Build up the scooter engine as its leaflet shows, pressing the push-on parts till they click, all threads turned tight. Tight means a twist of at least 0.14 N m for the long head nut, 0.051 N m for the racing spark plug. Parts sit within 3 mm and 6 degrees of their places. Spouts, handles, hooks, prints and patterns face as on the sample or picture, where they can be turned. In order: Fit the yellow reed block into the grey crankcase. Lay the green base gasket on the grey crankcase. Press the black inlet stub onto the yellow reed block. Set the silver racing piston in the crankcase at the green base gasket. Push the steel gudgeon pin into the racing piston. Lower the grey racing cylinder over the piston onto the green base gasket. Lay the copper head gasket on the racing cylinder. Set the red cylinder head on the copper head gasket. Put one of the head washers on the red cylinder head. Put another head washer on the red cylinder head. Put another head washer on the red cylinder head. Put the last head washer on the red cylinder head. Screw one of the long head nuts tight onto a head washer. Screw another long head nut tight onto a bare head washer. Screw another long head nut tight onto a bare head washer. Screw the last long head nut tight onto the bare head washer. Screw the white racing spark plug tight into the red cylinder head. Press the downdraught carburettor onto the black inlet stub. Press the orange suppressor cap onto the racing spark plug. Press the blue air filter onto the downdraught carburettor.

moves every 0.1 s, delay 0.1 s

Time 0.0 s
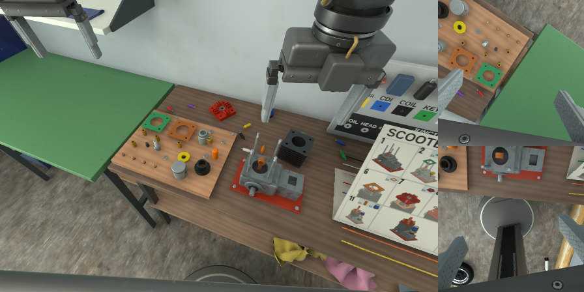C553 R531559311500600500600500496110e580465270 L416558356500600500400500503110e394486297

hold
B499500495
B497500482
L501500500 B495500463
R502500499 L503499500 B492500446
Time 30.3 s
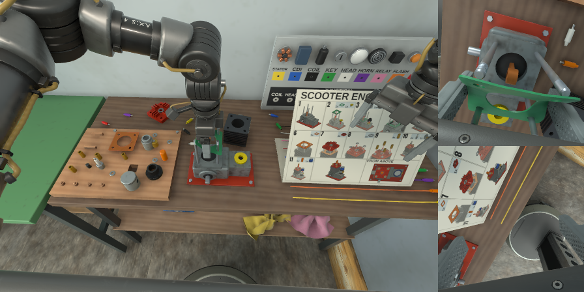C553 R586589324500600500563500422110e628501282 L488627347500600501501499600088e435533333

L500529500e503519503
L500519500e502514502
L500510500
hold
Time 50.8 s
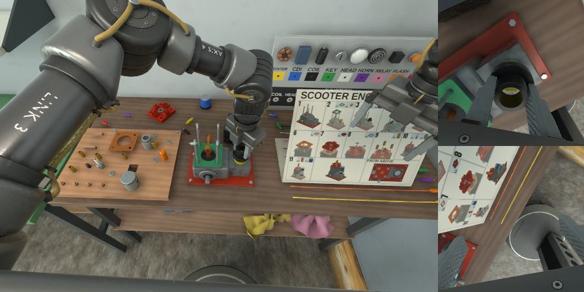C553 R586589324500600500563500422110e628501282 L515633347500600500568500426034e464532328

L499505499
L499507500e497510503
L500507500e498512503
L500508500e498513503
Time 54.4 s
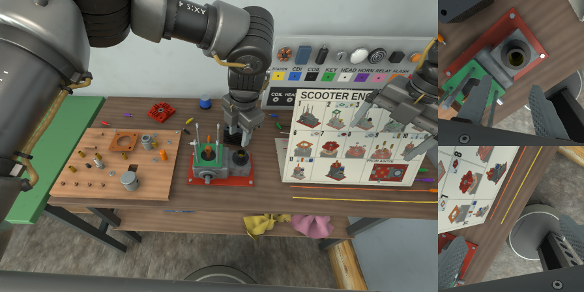C553 R586589324500600500563500422110e628501282 L508611346500600500556500417045e452516326

L462483492500510500514
L456492491500509500500e458484498
L452499490499509500500
L448507489499509500500
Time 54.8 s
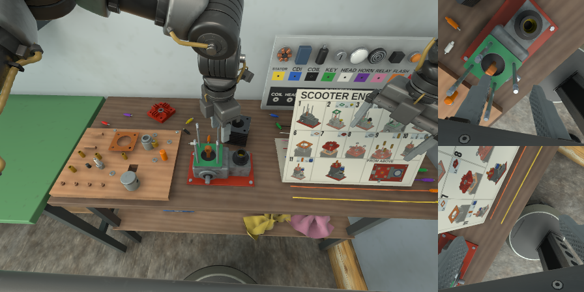C553 R586588324500600500563500422110e628501282 L492605342500600501544500410059e435509325

L447512489500509500500
L447516489500509501500
L448518490500510501500
L450520490499510500500
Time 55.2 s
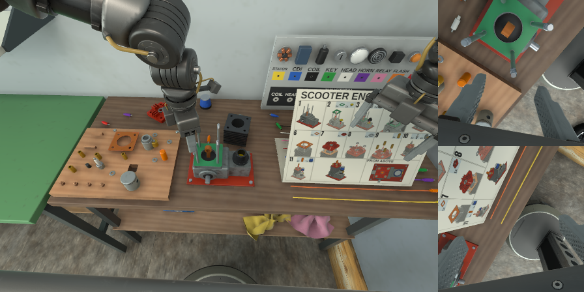C553 R586588324500600500563500422110e628501282 L471610338500600500532500405059e416511324

L450521489499509500500e457510494
L449521489500509500500
L449521489500509500500
L450521489500509500500e451525488
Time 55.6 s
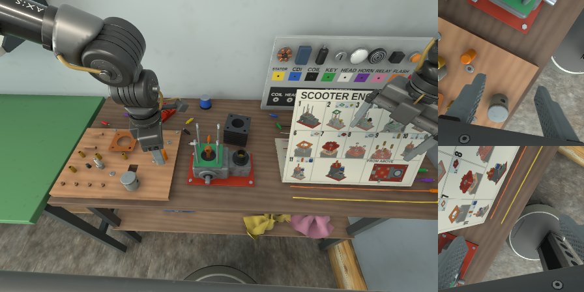C553 R586589324500600500563500422110e628501282 L451619333501600500519500402059e397517321

L451522490500509501500e450529486
L455526491500509501500e454536486
L462529492500509501500e462533487
L475526494500510500500e476527491
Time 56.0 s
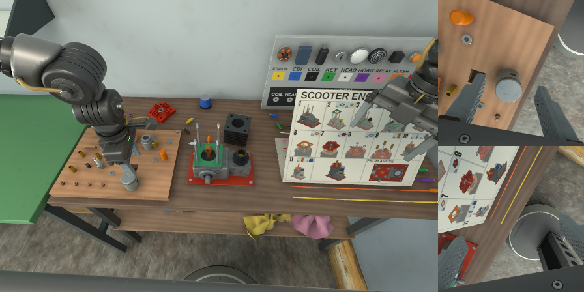C553 R586588324500600500563500422110e629501282 L432628329500600500506500400059e379530315

L487520497500509500500e488520496
L496512499e497513500
Le498506500
hold
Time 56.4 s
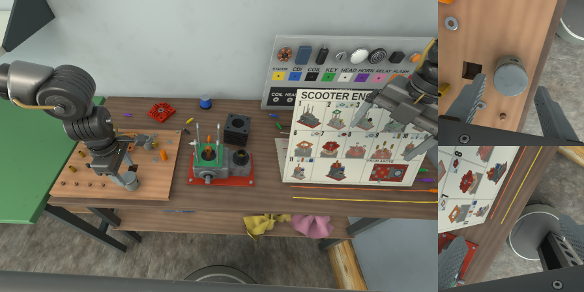C553 R586589324500600500563500422110e628501282 L426636328500600500496500400059e376536314

hold
L500499500500501500500
hold
hold
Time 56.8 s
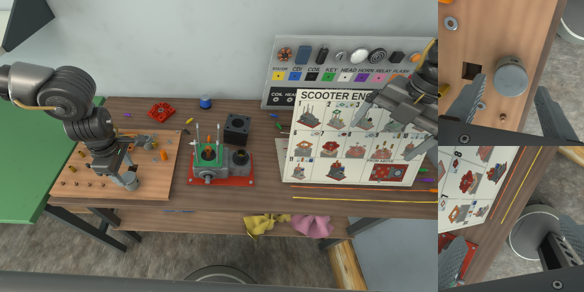C553 R586588324500600500563500422110e628501282 L426635328500600500495500400059e376535314

hold
L499511500
L498521500500499500500
L498524500
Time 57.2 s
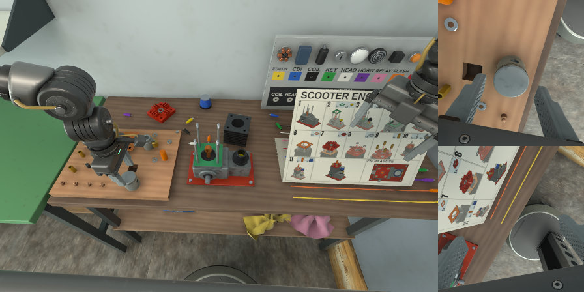C553 R586588324500600500563500422110e628501282 L426638328500600500496500400059e375539315

L499518500
L500510500
hold
hold
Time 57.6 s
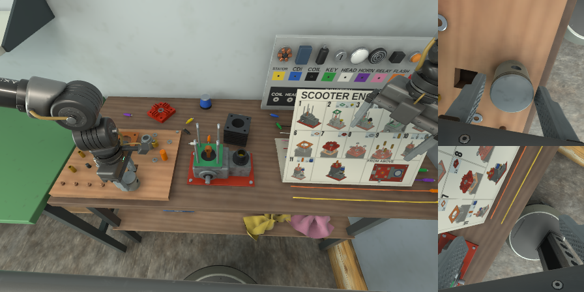C553 R586588324500600500563500422110e628501282 L426644328500600500496500400059e376542315

L500499500500500500479
hold
L500500500
hold
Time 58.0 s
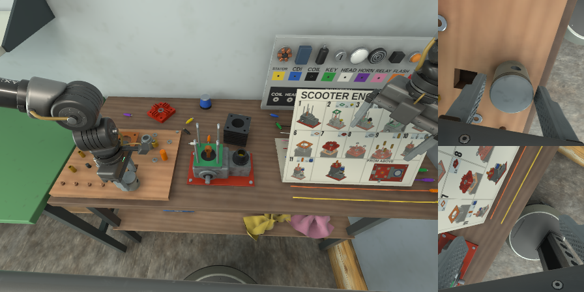C553 R586588324500600500563500422110e628501282 L426644328500600500496500400046e376542315

hold
hold
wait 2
L502488501501496500500
L506476502501491500500
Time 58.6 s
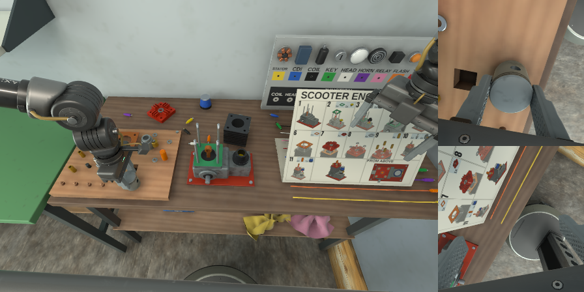C553 R586588324500600500563500422110e628501282 L426643328500600500498500400046e376541315

L516463505500486500500
L526457507500483500500e519467507
L533454510500482500500
L536455511500481500500
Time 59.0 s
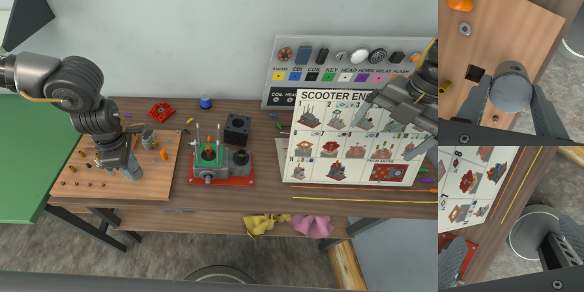C553 R586588324500600500563500422110e628501282 L435627331500600501520501402046e382529317

L537456512500481500500
L536457511500481500500
L537457511500481500500
L537458511500480500500e532470502
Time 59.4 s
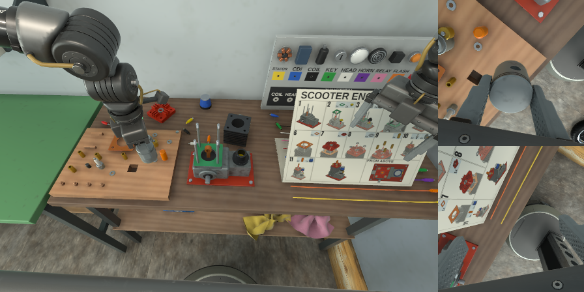C553 R586588324500600500563500422110e628501282 L450609335500600501546500411046e395518320

L538457512500480499500e534468499
L538459512500481499500e537465495
L539462512500481500500e539469496
L540467512500481500500e541477498
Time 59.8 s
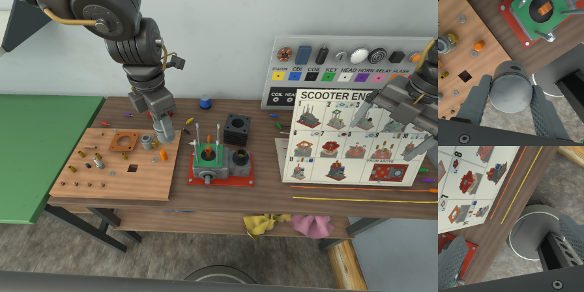C553 R586589324500600500563500422110e628501282 L465593340500600500568500427046e410504319

L538477512500481500500
L535489511500481500500
L531503510500481500500
L527517509500481499500
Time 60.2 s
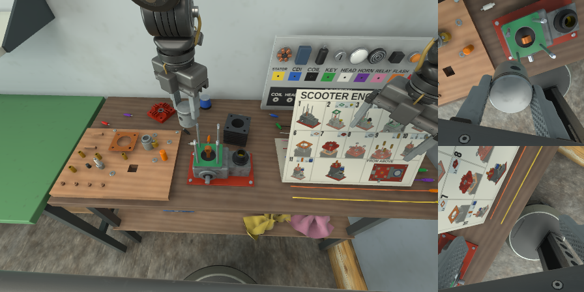C553 R586589324500600500563500422110e628501282 L480587345500600500585500448046e424502321

L521532507500481499500
L516542505500481500500
L510548503500481500500
L506549502500480500500
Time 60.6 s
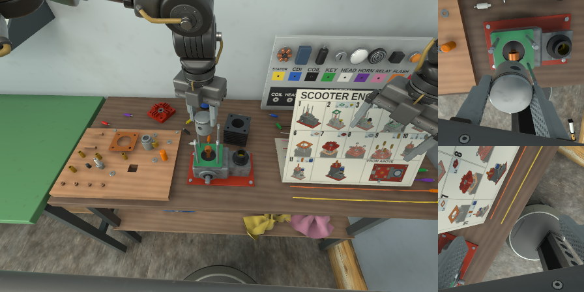C553 R586589324500600500563500422110e628501282 L487603347500600500596500473046e432515327

L503539501501481500500
L501527500501482500500
L500513499500488499500
hold
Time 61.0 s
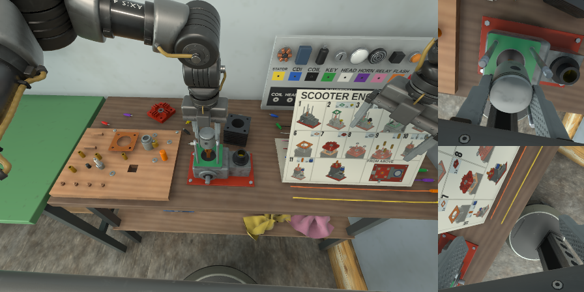C553 R586589324500600500563500422110e628501282 L488616348500600500600500497046e433524331

hold
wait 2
L500501500
L500503500
L500505500
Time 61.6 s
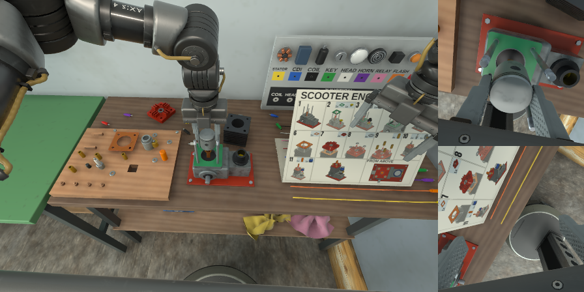C553 R586589324500600500563500422110e628501282 L488616348501600500600499497046e432525331

L500506500e502500500
L500507500
L500508500
L499515500
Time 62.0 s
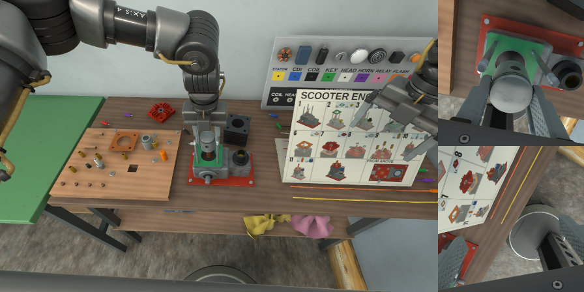C553 R586589324500600500563500422110e628501282 L488619348501600500600499497046e433526331

L499521500
L500522499
L500518500501500500500
L500510499
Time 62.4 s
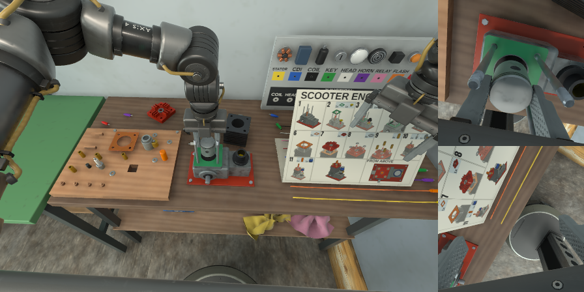C553 R586589324500600500563500422110e628501282 L488627348501600500600499497046e434532333

hold
hold
hold
L500500500500500500510
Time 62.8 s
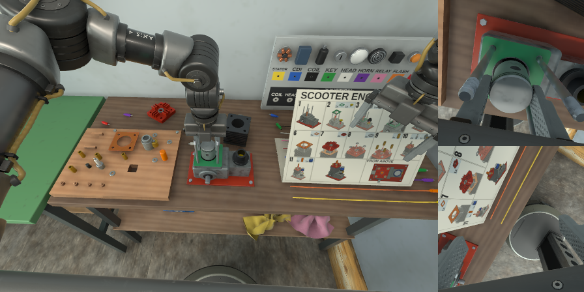C553 R586589324500600500563500422110e628501282 L488629348501600501600499497046e434533333

L500500500500500500508
hold
hold
hold
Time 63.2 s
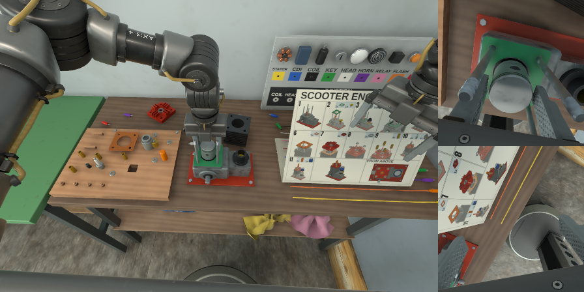C553 R586589324500600500563500422110e628501282 L488629348501600501600499497054e434533333

hold
L500488500
L500475500
L500464500
L500461499
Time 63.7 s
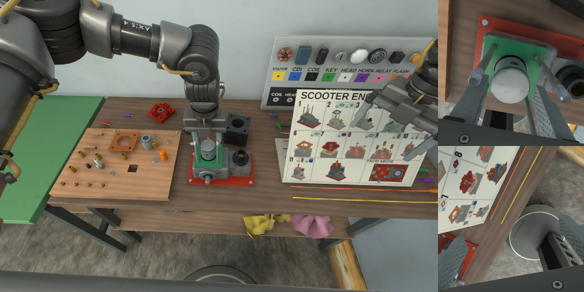C553 R586589324500600500563500422110e628501282 L488620348501600501600499497054e433527332

L499459500500501499500
L497460500501503498468
L485470500503507495500
L472481500505511492500e450487490
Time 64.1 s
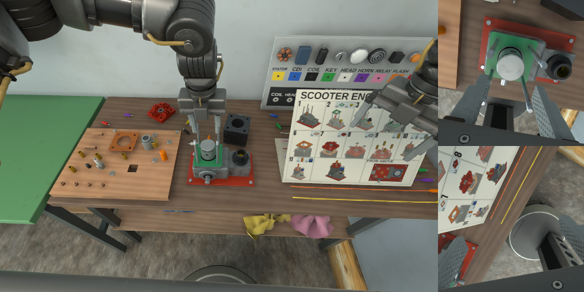C553 R586589324500600500563500422110e628501282 L486605348504600503600496492038e426517328

L457496500506513490500e433499489
L448507499507513490500e425509486
L445515499507513490500
L446517499508513491500
